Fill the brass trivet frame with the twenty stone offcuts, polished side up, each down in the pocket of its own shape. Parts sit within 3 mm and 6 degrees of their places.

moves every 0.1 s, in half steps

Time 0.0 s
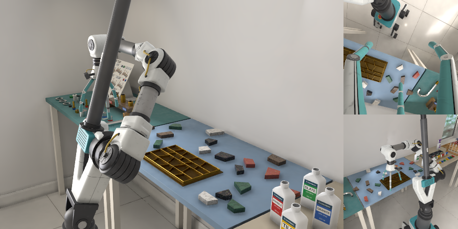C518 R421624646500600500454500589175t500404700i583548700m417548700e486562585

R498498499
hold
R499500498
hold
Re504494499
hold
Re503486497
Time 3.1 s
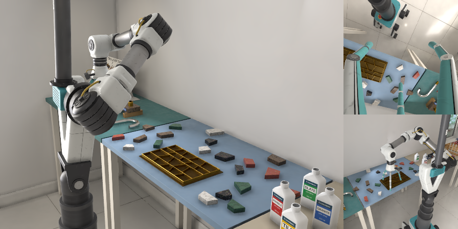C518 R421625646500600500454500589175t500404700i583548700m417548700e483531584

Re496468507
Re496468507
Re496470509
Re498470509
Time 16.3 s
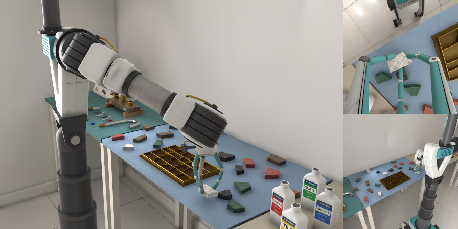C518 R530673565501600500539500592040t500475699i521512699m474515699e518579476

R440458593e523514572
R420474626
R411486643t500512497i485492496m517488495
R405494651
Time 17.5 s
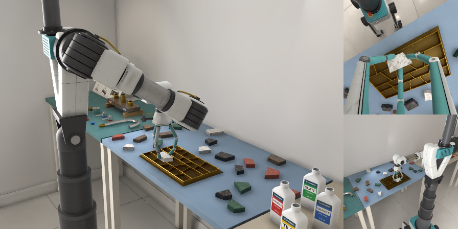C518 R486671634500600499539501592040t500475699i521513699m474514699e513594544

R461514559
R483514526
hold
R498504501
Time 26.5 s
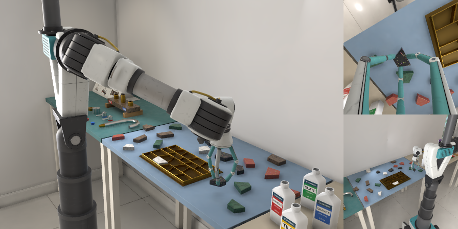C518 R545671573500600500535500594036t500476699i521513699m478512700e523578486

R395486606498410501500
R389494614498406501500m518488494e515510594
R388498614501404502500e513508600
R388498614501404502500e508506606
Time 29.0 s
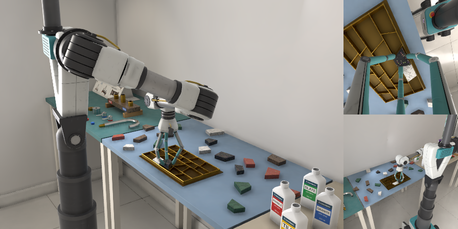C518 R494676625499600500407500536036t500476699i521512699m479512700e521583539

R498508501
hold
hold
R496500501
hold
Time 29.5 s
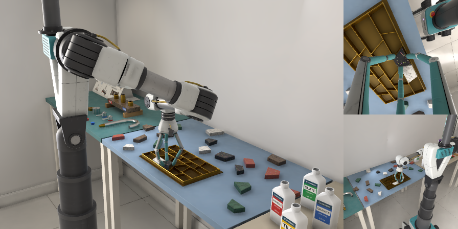C518 R494677625500600500407500536036t500476699i521512699m479512700e520584539

hold
Rt500510497i488493496m513491495
R498500501t500503499i496497499m504497499
Rt500499500i501500500m499500500
Rt500499500i501501500m499501500
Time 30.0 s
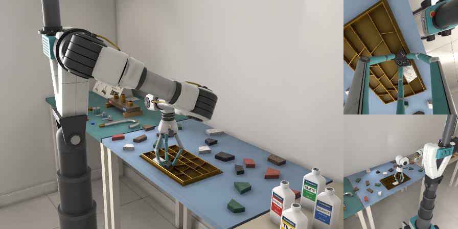C518 R494678625500600500407500536039t500474699i523513699m478513700e520584539

R498496501t500499500i502501500m498501500
R498494501t500498500i502501500m498502500
R498486501t500495500i504502500m494504500
R498480501t500489500i509505500m490506500
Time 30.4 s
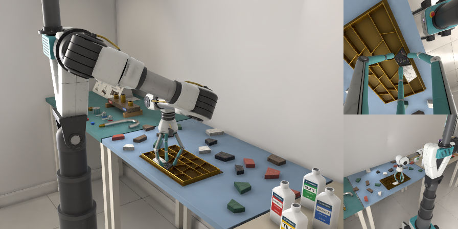C518 R494677625499600500407500536049t500469699i527515699m473516700e520584539

R505472496t500486500i513507500m487507500
R519468488499504498500t500489500i510506500m490505500
R554470470499508498500t500494500
R588478451500514500500
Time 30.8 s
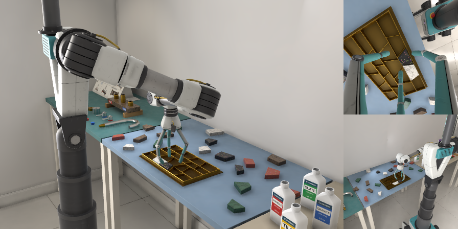C518 R500672622500600500408500538075t500456699i538522699m462522700e522581537

R620488432500518500500
R636494423500522500500e527470409
R643496419500522500500
R645496420500522500500
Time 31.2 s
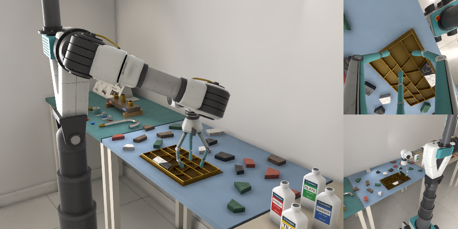C518 R523671609500600500413500549075t500456699i538522699m462522700e527577522

R645496418500522500500
R645498418499522498500
R645500418499522498500
R643502421499522498500
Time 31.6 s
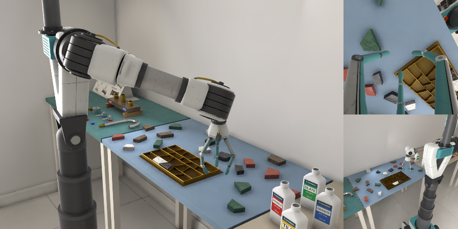C518 R548671595500600500420500560075t500456699i538522699m462522700e528573510

R638506424499522498500e504484470
R623510431499520498500
R589512449499514498500
R555512467499510498500
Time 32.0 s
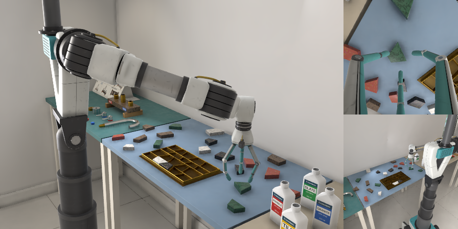C518 R568673584500600500427500568075t500456699i538522699m461522700e529571506

R523510485
R507506496
hold
hold
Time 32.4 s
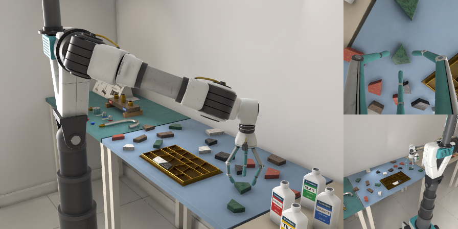C518 R570675583500600500428500569075t500456699i538522699m461522700e529572506

hold
R499508502t500503500i498499500m503499500
R499516502t500505500i496497500m505498500
R499528504t500505500
R499530504t500505500i496497500m504497500
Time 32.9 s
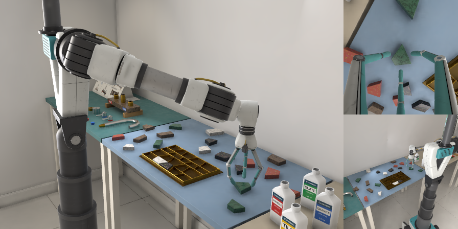C518 R570677583500600500428500569068t500460699i535520700m465521700e528573507

R499526502t500505500i496498500m504497500
R498518501t500505500i495498500m504497500
R498508501t500505500i495498500m505497500
Rt500505500i496497500m505497500
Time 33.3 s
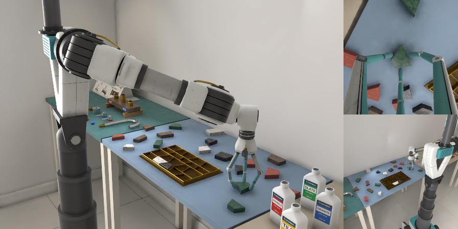C518 R570682583500600500428500569054t500467699i529517700m471517700e528575508

Rt500505500i496497500m505497500
Rt500505500i496497500m505497500
Rt500499500i499500500m505497500
Rt500503499i495497498m505497498
Rt500509498i488493497m511494497
Rt500515496i482490495m516491495
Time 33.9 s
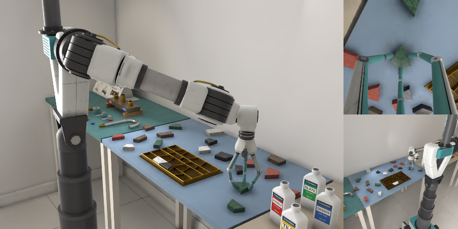C518 R570682583500600500428500569046t500470699i527515699m475514700e528576508

Rm516491495
hold
Rm517490495
Ri484489495
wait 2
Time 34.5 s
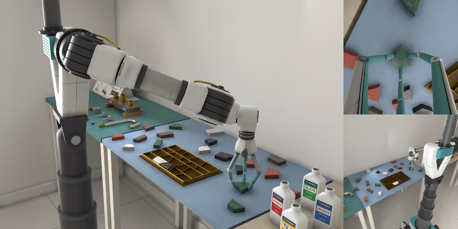C518 R570682583500600500428500569044t500472699i526515699m476514699e528576508

hold
R498494499
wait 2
R498496501
Rm516489495
R498488501
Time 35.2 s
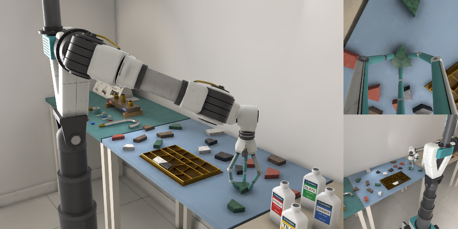C518 R570682583500600500428500569044t500472699i526515699m476514699e528575508

R496472501
R493452504500498500500
R484440511
R463438530500494500500e510470499
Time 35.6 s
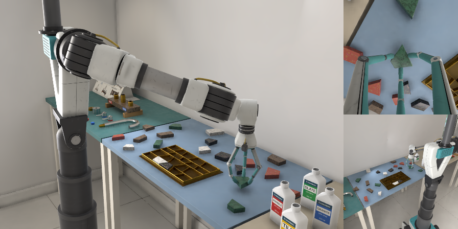C518 R569674584500600500427500569044t500472699i526515699m476514699e528573506

R433450555500490500500
R405464580500486500500
R381482597500484500500
R371490607500482500500
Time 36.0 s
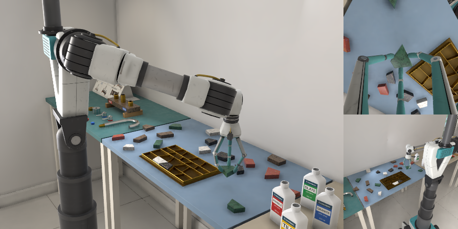C518 R554669597501600500422500563044t500472699i526515699m476514699e529571510

R367496610499482502500
R367498610501482502500e490516586
R366498610501482502500
R366498610500480500500
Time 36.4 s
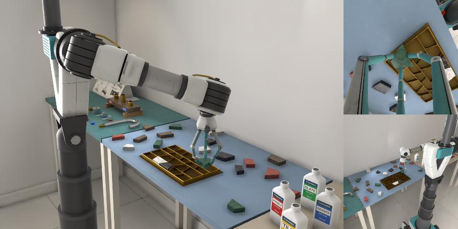C518 R532669616500600500416500554044t500472699i526515699m476514699e528574525

R367496610500480500500
R367500610500480500500
R369502607500482500500e459516610
R370506605502482499500e453514610
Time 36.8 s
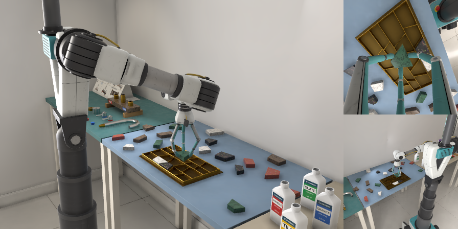C518 R510670634500600499410500544044t500472699i526515699m476514699e522577543

R379508600502484499500
R401512581502486499500
R431514556t500512497m516488494
R461514530500494500500
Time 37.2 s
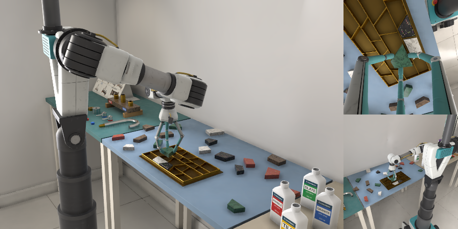C518 R494672647500600500407500537044t500471699i526515699m476514699e514580559

R485510513
R495506504
hold
hold
hold
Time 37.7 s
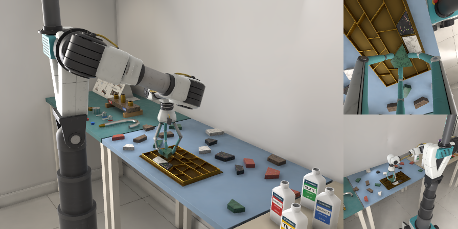C518 R493674648500600500407500536044t500471699i526515699m476513699e512581560

hold
hold
R498498499
R498500499
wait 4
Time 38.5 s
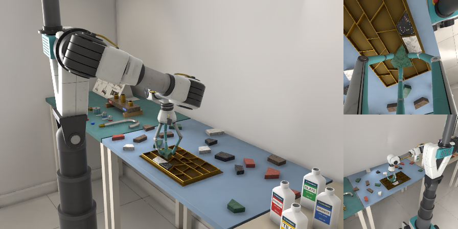C518 R493674648500600500407500537044t500471699i526514699m476513699e512581560

R496500501
R494504502
R494508502
R494508502
R496508501
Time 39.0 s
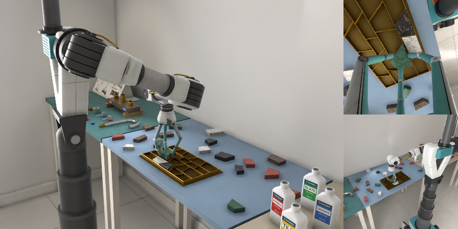C518 R493675648500600500407500537044t500471699i526514699m476513699e511582560

R498508501
R498508501
R498508501
hold
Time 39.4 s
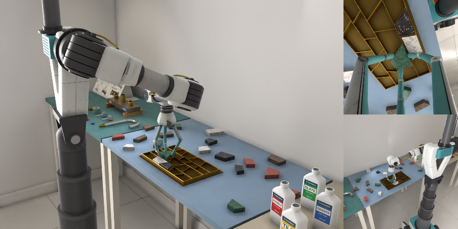C518 R492677648500600500407500537044t500471699i526514699m476513699e511583561

hold
hold
R498500501t500509498i488492496m511492496
Rt500503499i496497499m504497499
Rt500499500i501500500m500501500
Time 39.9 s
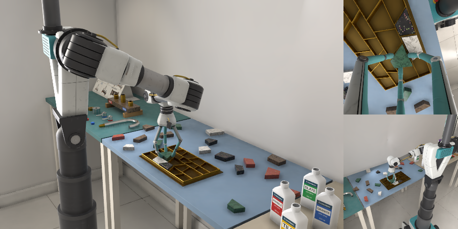C518 R493678648500600500407500537046t500470699i526515699m475514699e511583561

Rt500499500i501501500m499501500
R498496501t500499500i501501500m499501500
R496494501t500498500i502502500m498501500
R498486501t500492500i507504500m492504500
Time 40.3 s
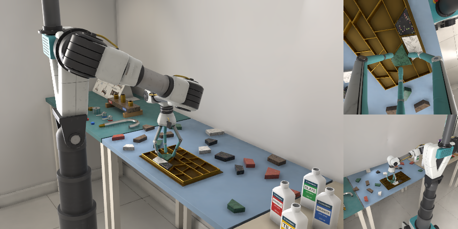C518 R492677648500600500407500536051t500468699i528516699m473515699e511583561

R498480499t500487500i511506500m488507500
R504472493500498500500
R512468478500496500500
R532472445500494500500i501501500
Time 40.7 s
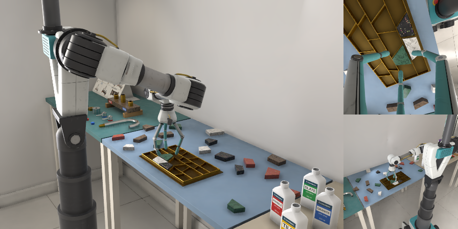C518 R494673646500600500406500535075t500456699i538522699m462522699e513581559

R553478411500490500500
R573488381500486500500e564476383
R585492363500484500500
R588496353498482501500
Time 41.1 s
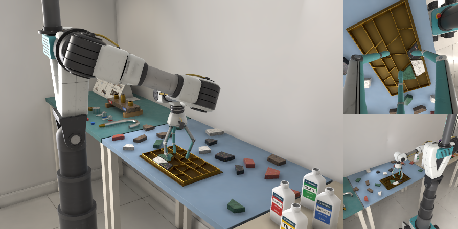C518 R506671626500600501404500528075t500456699i538522699m462522699e523578541

R588498351498482501500
R588498353498482501500
R589498355498484501500
R589498355498484501500e513462359
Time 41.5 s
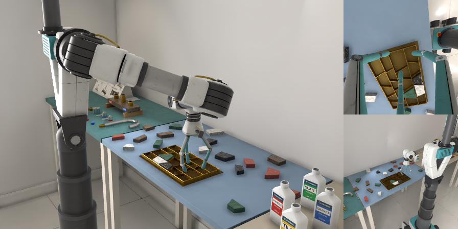C518 R522671601500600500402500518075t500456699i538522699m462522699e529573516

R589498355500484500500e504460363
R590498353500482500500
R590498353499482498500
R588500353498482499500
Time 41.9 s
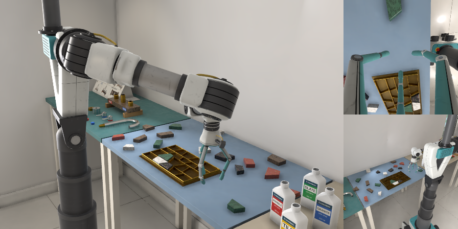C518 R538671576500600501400500507075t500456699i538522699m462522699e528567493

R587502356498484499500
R583506363498484501500
R576510376500486500500e475474422
R555512409500488500500
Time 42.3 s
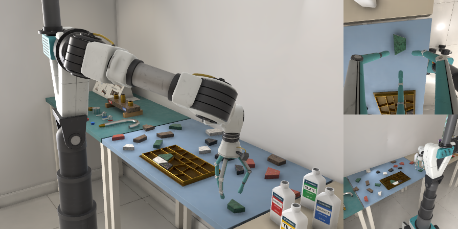C518 R550672555500600500400500499075t500456699i538522699m462522699e524562476

R535512442
R515510475
R504508493
R498504501
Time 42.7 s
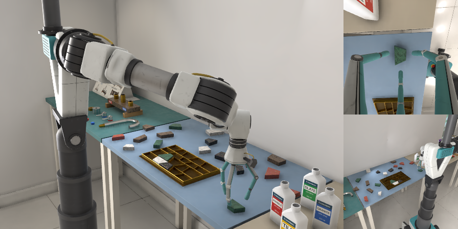C518 R555675548500600500400500496075t500456699i538522699m462522699e522561472

hold
R496498501
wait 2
R498506501t500505500i496498500m504498500
R500516500
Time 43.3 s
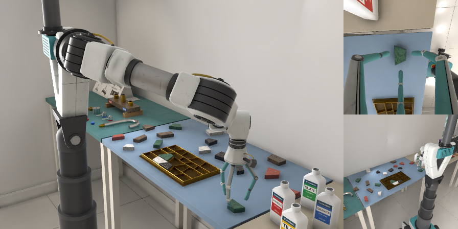C518 R555676548500600500400500496070t500459699i536521699m464521699e522562472

R500526500t500504500i496498500m504498500
R500530500t500504500i496498500m504498500
R498526501t500504500i496498500m504498500
R498518501t500504500i496498500m504498500
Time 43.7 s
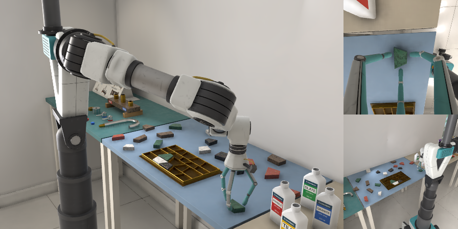C518 R555681548500600500400500496059t500464699i531518699m469518699e522564474

R498508501t500504500i496498500m504497500
Rt500504500i496497500m504497500
Rt500504500i496497500m504498500
Rt500504500i496497500m504498500
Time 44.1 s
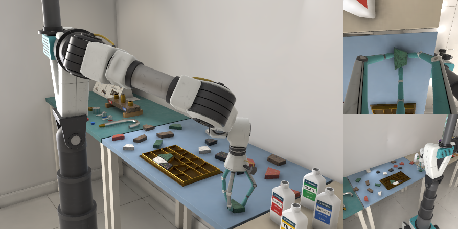C518 R556682548500600500400500496048t500469699i526515699m474515699e522565474

Rt500504500i496498500m504498500
Rt500504500i496498500m504498500
Rt500501500i497499499m502499499
Rt500506499i491495498m508495498
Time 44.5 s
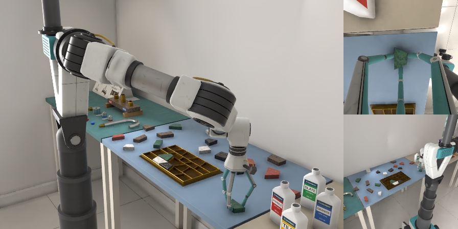C518 R556682548500600500400500496044t500471699i524515699m476514699e522565474

Rt500511497i486491495m514491495
Rt500513497i484489495m516490495
Rt500512497m514492496
R497494503i486489495
R497480503
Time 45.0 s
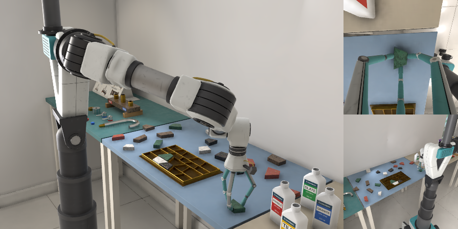C518 R556682548500600500400500496040t500472699i523514699m478513699e522565474

R497462503
R492444509
R483438520
R456444550500498500500i487488496
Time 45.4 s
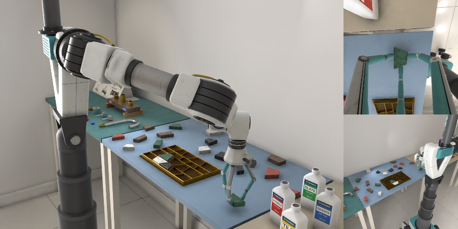C518 R555675549500600500400500496040t500472699i523514699m478513699e522562473

R432456580500496500500
R409474608e524508560
R398486622500496500500e527514579
R392496630500496500500i486488495m511492497
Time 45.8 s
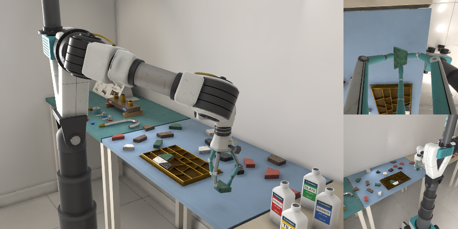C518 R544669562500600500400500495040t500472699i524513699m479513699e526562481

R390496630500494500500
R390498630
R390498630500494500500
R392500630
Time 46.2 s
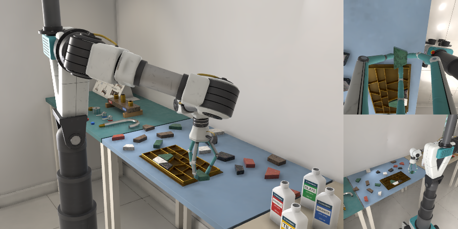C518 R524669586500600500400500491040t500472699i524513699m479513699e529568500

R392504630500494500500
R396508622e490530624
R405512611502496499500
R430516581
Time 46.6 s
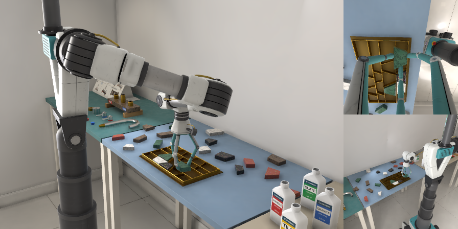C518 R509671605500600500401500489040t500472699i524513699m479513699e528574522

R454516551i486487495m510491496
R480514523
R492508507
R498504501
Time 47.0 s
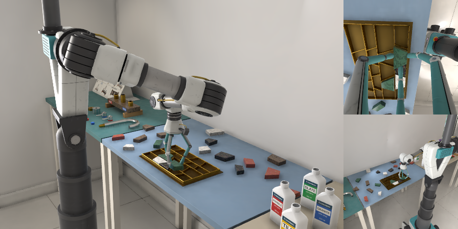C518 R501674614500600500401500488040t500471699i524513699m479512699e526577529

hold
hold
hold
R496500501500498500500
R494502500500496500500t500513496m509492497
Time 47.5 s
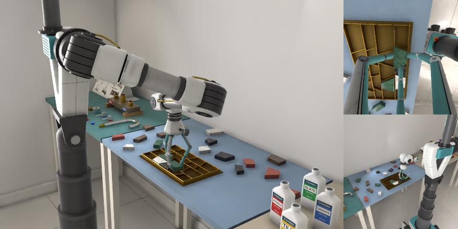C518 R501674614500600500401500488040t500471699i524513699m479512699e526577529

R494506500
R494508502
R496508501
R496508501
